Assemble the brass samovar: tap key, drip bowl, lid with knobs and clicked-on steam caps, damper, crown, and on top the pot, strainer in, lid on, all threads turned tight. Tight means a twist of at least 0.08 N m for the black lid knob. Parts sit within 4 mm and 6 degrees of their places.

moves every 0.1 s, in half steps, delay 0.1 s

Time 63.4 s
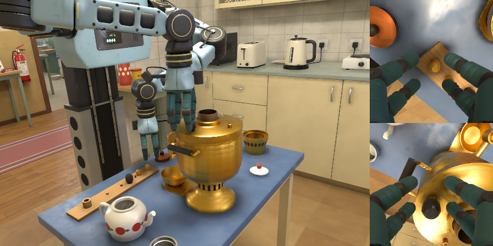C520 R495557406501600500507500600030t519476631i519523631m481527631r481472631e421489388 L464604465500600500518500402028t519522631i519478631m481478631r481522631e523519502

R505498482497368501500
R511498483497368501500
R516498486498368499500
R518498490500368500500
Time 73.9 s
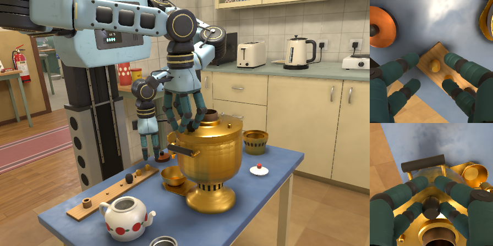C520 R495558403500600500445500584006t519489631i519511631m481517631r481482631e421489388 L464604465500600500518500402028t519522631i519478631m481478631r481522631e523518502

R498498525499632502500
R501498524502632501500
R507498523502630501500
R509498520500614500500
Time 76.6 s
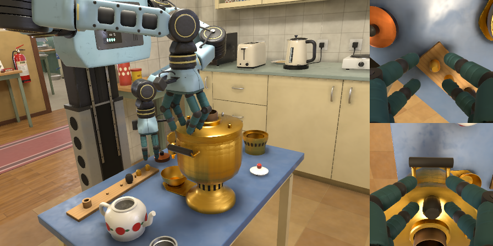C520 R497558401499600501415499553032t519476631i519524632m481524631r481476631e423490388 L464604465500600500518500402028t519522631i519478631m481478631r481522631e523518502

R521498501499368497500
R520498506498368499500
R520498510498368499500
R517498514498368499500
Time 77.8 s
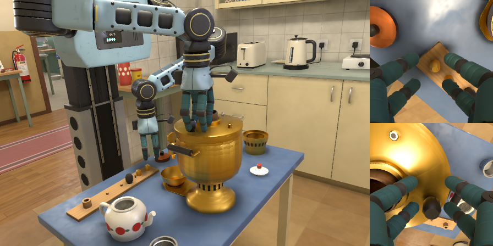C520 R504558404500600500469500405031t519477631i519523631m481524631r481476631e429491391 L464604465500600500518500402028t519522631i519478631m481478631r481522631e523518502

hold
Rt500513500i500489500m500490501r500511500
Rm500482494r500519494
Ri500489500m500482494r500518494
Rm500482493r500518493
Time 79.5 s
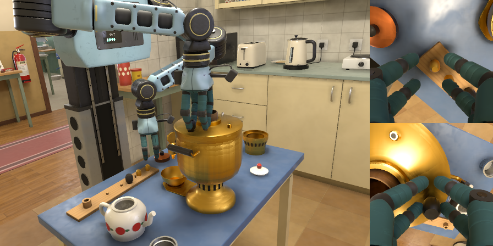C520 R504558404500600501469500405005t519489631i519511632m481518631r481482631e429491391 L464604465500600500518500402028t519522631i519478631m481478631r481522631e523518502

R493498493498566499500
R489498488498600499500e490492496
R485498486500620500500
R481498488500630500500
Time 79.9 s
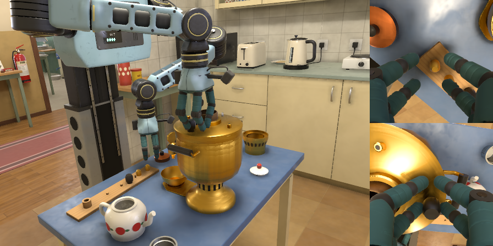C520 R503558402500600500441500419005t519489631i519511632m481518631r481482631e428490390 L464604465500600500518500402028t519522631i519478631m481478631r481522631e523518502

R478498490500634500500
R477498495500636500500
R475498498500638500500
R476498504500638500500
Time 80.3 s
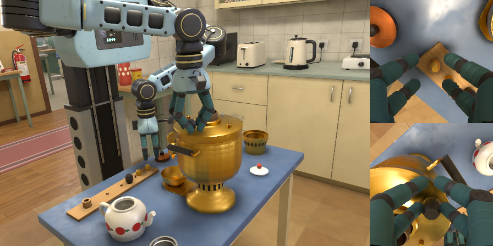C520 R500558400501600500401501485005t519489631i519511632m481518631r481482631e425490389 L464604465500600500518500402028t519522631i519478631m481478631r481522631e523518502

R477498509502638501500e484492495
R480498513502636501500
R482498517502636501500
R484498521502636501500
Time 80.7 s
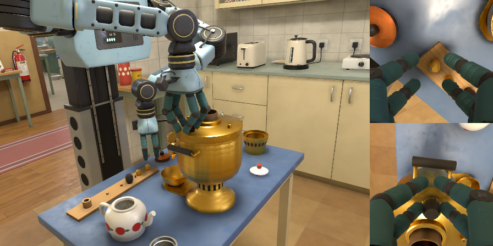C520 R496558401501600500422501562005t519489631i519511632m481518631r481483631e421489388 L464604465500600500518500402028t519522631i519478631m481478631r481522631e523518502

R488498523502638501500
R493498526502636501500
R497498527502632501500
R502498523500616500500e510496504
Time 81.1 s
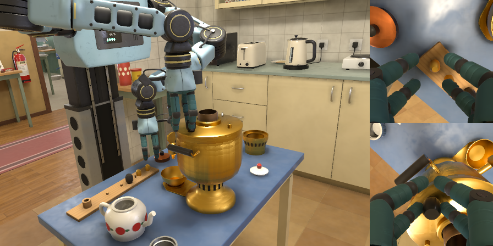C520 R494558405501600500491500600005t519489631i519511632m481518631r481483631e420489387 L464604465500600500518500402028t519522631i519478631m481478631r481522631e523518502

R503498518500596500500e510494504
R503498514500576500500e510496504
R504498512500562500500e510498504
R504498509500554500500e510498504
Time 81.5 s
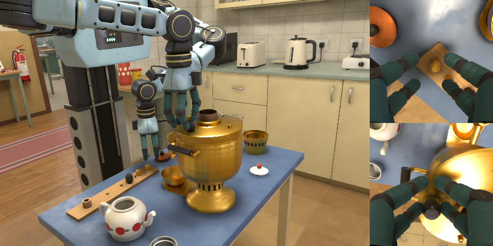C520 R495558408500600499550500586005t519489631i519511632m481518631r481483631e422488388 L464604465500600500518500402028t519522631i519478631m481478631r481522631e523518502

R504498509500548500500
R503498507501532498500
hold
hold
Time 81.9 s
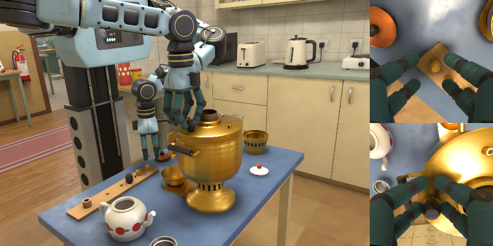C520 R495558409500600499573500568005t519489631i519511632m481518631r481483631e423488388 L464604465500600500518500402028t519522631i519478631m481478631r481522631e523518502

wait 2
Rm500491497r500509497
R499498502500496500500m500501500r500501500
R495498497500470500500t500498500i500502500m500502500r500498500
R493498493500438500500t500495500i500505500m500504500r500496500
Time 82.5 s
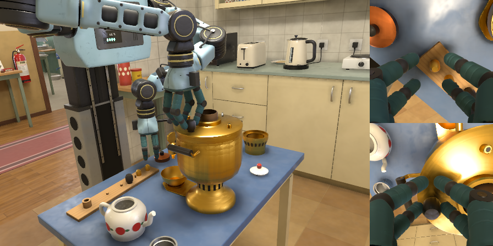C520 R495558409501600500574500567005t519489631i519511632m481519631r481482631e423488388 L464604465500600500518500402028t519522631i519478631m481478631r481522631e523518502

R491498487499404502500t500487500i500514500m500510500r500490500
R492498483499382502500i500512500m500510500
R496498481500370500500m500504500r500497500
R500498481500366500500m500497500r500502500
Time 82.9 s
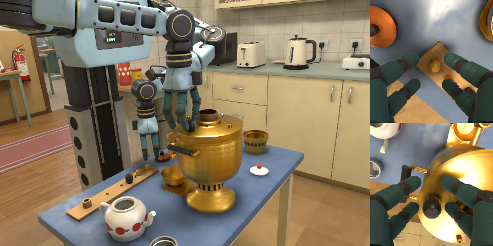C520 R494558407500600500534500594026t519479631i519521632m481527631r481474631e421488388 L463604465500600500518500402028t519522631i519478631m481478631r481522631e523518502

R505498482498364499500
R508498484498366499500e508500503
R510498488498382499500e510494504
R509498489498402499500e508500503
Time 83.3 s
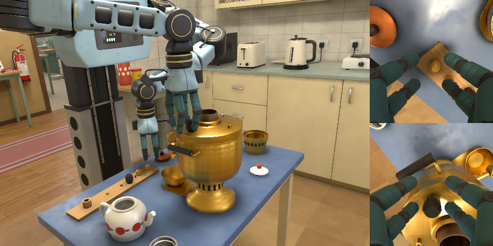C520 R495557403500600500456500590032t519476631i519524632m481525631r481476631e421489388 L463604465500600500518500402028t519522631i519478631m481478631r481522631e523518502

R506500494498438499500e508502503
hold
hold
R499498502500498500500
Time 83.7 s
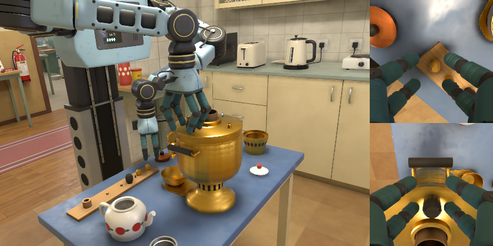C520 R496558401501600500422500562032t519476631i519524632m481524631r481476631e422489388 L463604465500600500518500402028t519522631i519478631m481478631r481522631e523518502

hold
hold
hold
Rt500513500i500488500m500491501r500511500
Rm500481494r500519494
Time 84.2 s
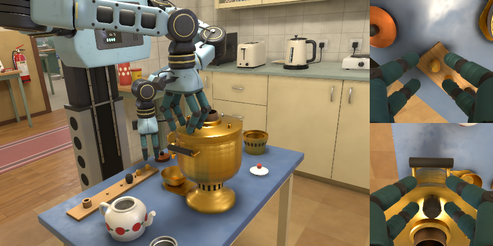C520 R496558401500600500421500562031t519476631i519524632m481524631r481476631e422489388 L464604465500600500518500402028t519522631i519478631m481478631r481522631e523518502

Ri500489500m500482494r500518494
Ri500494499m500482493r500518493
Rm500482493r500518493
hold
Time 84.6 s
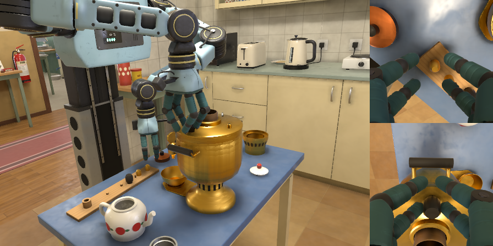C520 R496558401500600500421500562006t519489631i519511631m481518631r481483631e422489388 L464604465500600500518500402028t519522631i519478631m481478631r481522631e523518502

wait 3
R497498505500514500500
R496498507499528502500
R495498508499540502500
R495498508500544500500
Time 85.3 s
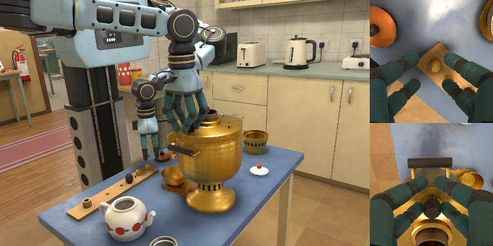C520 R496558401500600500426500567006t519489631i519511631m481518631r481483631e422489388 L464604465500600500518500402028t519522631i519478631m481478631r481522631e523518502

R495498508500546500500
R495498508500546500500
R495498508500546500500
R497498508500544500500
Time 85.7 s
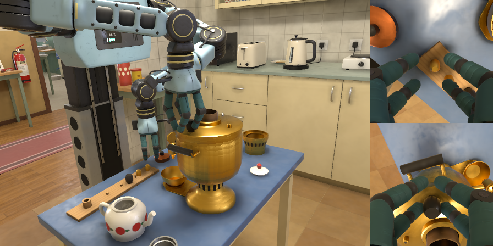C520 R495558403500600500446500584006t519489631i519511631m481518631r481483631e421489388 L463604465500600500518500402028t519522631i519478631m481478631r481522631e523518502

R497498508500536500500
R498498506500526500500
R499498502500490500500
hold
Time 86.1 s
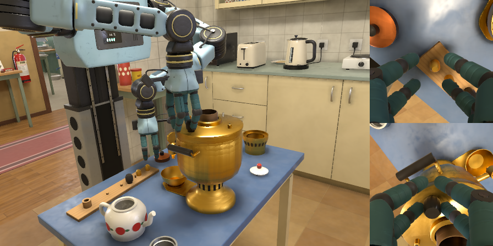C520 R495558403500600500465500594006t519489631i519511631m481519631r481483631e421489388 L463604465500600500518500402028t519522631i519478631m481478631r481522631e523518502

hold
hold
R499498502
Rm500490497r500510497
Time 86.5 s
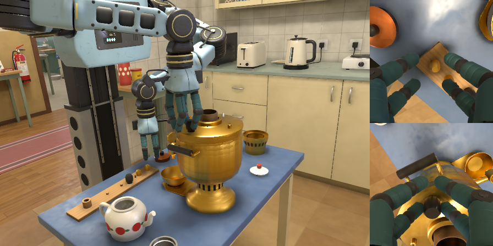C520 R495558403500600500458500591006t519489631i519511631m481519631r481483631e421489388 L464604465500600500518500402028t519522631i519478631m481478631r481522631e523518502

Rm500499500r500501500
R499490502t500498500i500502500m500502500r500498500
R499474502t500495500i500505500m500504500r500496500
R499460502t500488500i500512500m500509500r500491500
R499452502t500489500m500509499
R501458503m500503500r500497500
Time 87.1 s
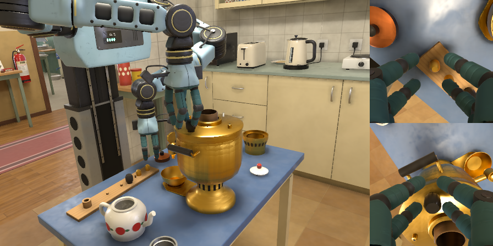C520 R495554403500600500458500591016t519484631i519516631m481523631r481479631e421488388 L464604465500600500518500402028t519522631i519478631m481478631r481522631e523518502

R500472504m500497500r500501500
hold
Ri500501500
hold
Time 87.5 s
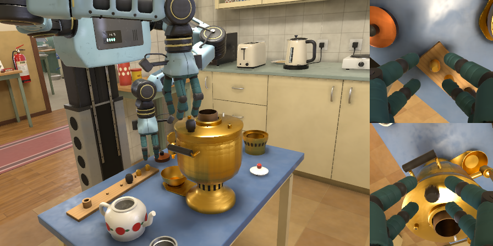C520 R495549403500600500458500591031t519476631i519523631m481525631r481476631e420486388 L463604465500600500518500402028t519522631i519478631m481478631r481522631e523518502

hold
R480492513500490500500t500499500i500501500m500501500r500499500 L515488521
R455490526500476500500 L531474544
R426502545500456500500i500501500 L553456574
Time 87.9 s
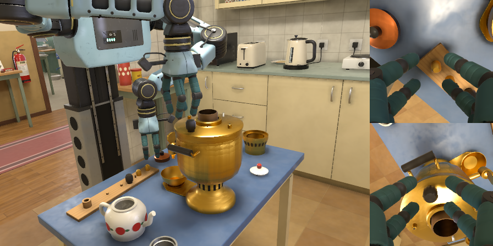C520 R493548404500600500456500590032t519476631i519524631m481524631r481476631e420485387 L465603466500600500518500402028t519522631i519478631m481478631r481522631e523518503

R405524560500442500500 L567446592
R399556569499434502500 L572442598
R403584571501430503500e452528490 L567446592e558442599
R411604569501430503500e465534495 L553456577e542448584
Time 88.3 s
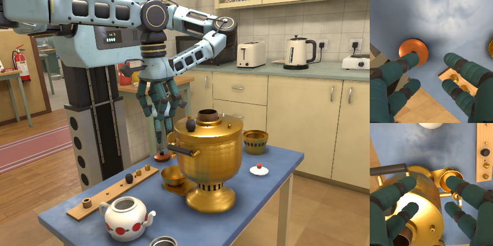C520 R478554414501600499429502570033t519475631i519525631m481525631r481475631e409487385 L476594481500600499518499402028t519522631i519478631m481478631r481522631e535510516

R418614566502432501500e478540498 L541468559
R420618563502434501500 L523480534
R422620562502434501500 L511490516
R422618562502434501500
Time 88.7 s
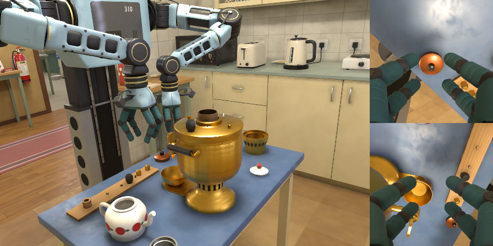C520 R464574425500600499407501536033t519475631i519525631m481525631r481475631e404494384 L483589490500600499518499402028t519522631i519478631m481478631r481522631e541503529

R426616560502436501500
R434606555500442500500e513550509
R444592547501450498500e515542510
R455572538501460498500
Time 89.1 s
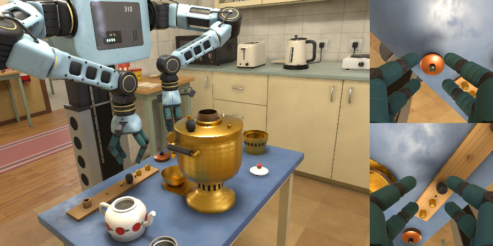C520 R452594434500600499400500499033t519475631i519525631m481525631r481475631e405503385 L483589490500600500518500402028t519522631i519478631m481478631r481522631e541503529

R464552527500472500500
R478530517500484500500 L499500502
R490514508500492500500
hold
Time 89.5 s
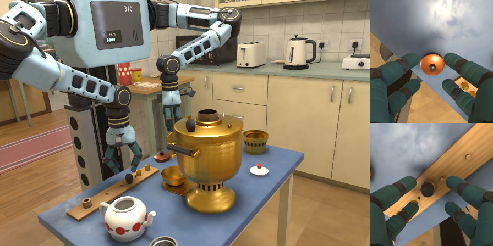C520 R447602439500600500401500483033t519475631i519525631m481525631r481475631e407508387 L483589490500600500518500402028t519522631i519478631m481478631r481522631e541503529

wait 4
R500500500
hold
R500500500
hold
hold
R504512498
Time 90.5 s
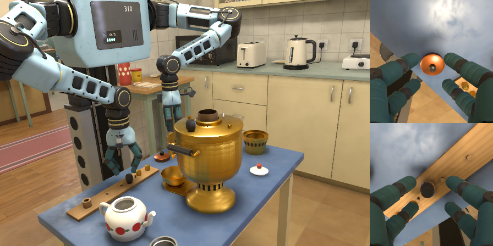C520 R447603439500600500402500482033t519475631i519525631m481525631r481475631e408509387 L483589490500600500518500402028t519522631i519478631m481478631r481522631e541503529

R509526496
R509538496
R508542498501500498500 L499500502
R504538500
